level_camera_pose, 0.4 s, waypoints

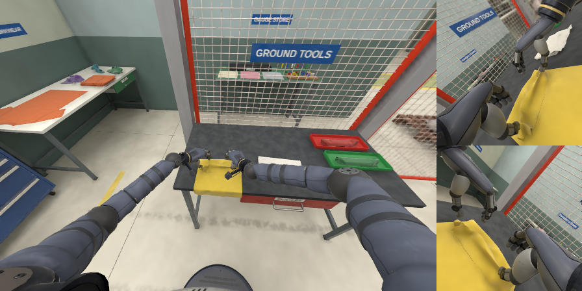R 66 652 516, -15 92 37, -35 -40 85, 44, tips 15 17 124, 21 76 125, 4 76 126, -13 76 122, -28 79 109. L -77 652 519, 22 94 26, -65 34 -68, 45, tips 15 -17 124, 21 -77 125, 4 -77 125, -13 -77 122, -28 -79 109. Base. Head 5 45. Camera 1578, 0 71 71, 100 0 0
R516663379485592537465460585044t500500500i500500500m500500500r500500500l500500500 L481663380522594526435534432045t500500500i500500500m500500500r500500500l500500500 B500500500 E500500

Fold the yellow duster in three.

R515668380482591537460459582045 L480668380522591534449540424045
